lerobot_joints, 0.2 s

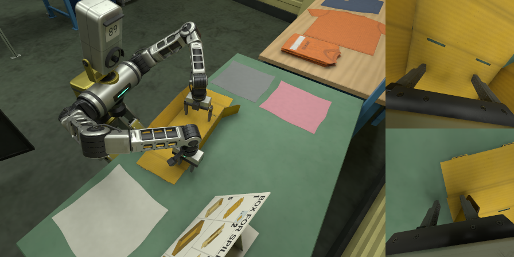R joints 117 22 -120 74 -56 85 -45, 506 -139 848, -10 1 -100, -99 6 10, 48. L joints 127 34 -124 106 -63 73 -26, 420 149 835, 0 0 -100, 99 10 0, 109. Torso joints 218. Base. Camera 729 -552 1622, -28 59 -76, 89 45 2
{"right_j1.pos": 117.2, "right_j2.pos": 22.5, "right_j3.pos": -119.8, "right_j4.pos": 73.9, "right_j5.pos": -56.4, "right_j6.pos": 84.6, "right_j7.pos": -44.9, "right_grip.pos": 44, "left_j1.pos": 127.1, "left_j2.pos": 34.3, "left_j3.pos": -123.7, "left_j4.pos": 105.7, "left_j5.pos": -62.7, "left_j6.pos": 73.2, "left_j7.pos": -26.0, "left_grip.pos": 99, "t1.pos": 218.1, "forward.pos": 0.0, "left.pos": 0.0, "turn_left.pos": 0.0}

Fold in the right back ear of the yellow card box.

{"right_j1.pos": 117.9, "right_j2.pos": 22.1, "right_j3.pos": -119.4, "right_j4.pos": 76.4, "right_j5.pos": -56.7, "right_j6.pos": 83.3, "right_j7.pos": -42.3, "right_grip.pos": 56, "left_j1.pos": 125.9, "left_j2.pos": 34.2, "left_j3.pos": -124.6, "left_j4.pos": 105.9, "left_j5.pos": -63.8, "left_j6.pos": 71.5, "left_j7.pos": -25.1, "left_grip.pos": 100, "t1.pos": 217.2, "forward.pos": 0.0, "left.pos": 0.0, "turn_left.pos": 0.0}
